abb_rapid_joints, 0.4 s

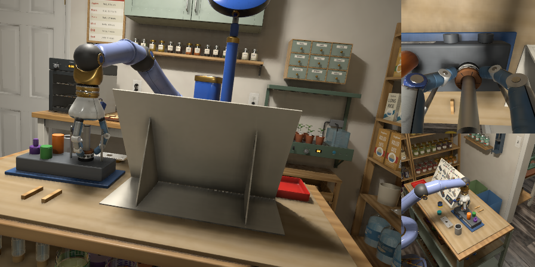R joints 19 42 40 68 -26 79 -64, 612 29 90, 0 -1 -100, 13 99 -1, 38, tips 0 -27 146, 24 13 147, -23 13 146. Torso joints 498. Base. Camera 1144 658 313, -87 -45 -18, -47 88 11
MoveAbsJ [18.7,41.8,39.8,67.6,-26.0,79.2,-64.1], vmax, fine, tool0;
g_MoveTo 37.6;
Set_thumb [0.0,-27.1,146.3];
Set_index [23.6,13.4,146.8];
Set_middle [-22.7,13.0,146.3];
Set_torso [498.1];
Set_base [0.0,0.0,0.0];

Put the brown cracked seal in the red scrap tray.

MoveAbsJ [18.1,40.8,40.0,63.7,-25.2,83.7,-65.1], vmax, fine, tool0;
g_MoveTo 22.7;
Set_thumb [0.0,-22.5,144.7];
Set_index [14.4,8.0,143.0];
Set_middle [-14.4,8.5,143.1];
Set_base [-0.1,0.0,0.0];
